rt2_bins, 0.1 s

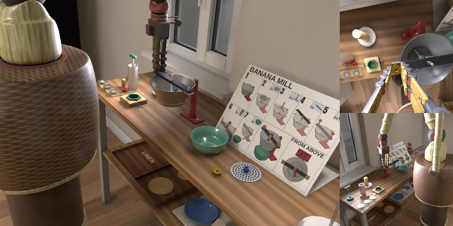R 517 9 224, 1 0 -100, -26 -96 -1, 27. Base. Camera -289 -885 665, 62 62 -48, 73 -69 5

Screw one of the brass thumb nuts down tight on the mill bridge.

0 128 128 128 128 129 88 255 128 128 128
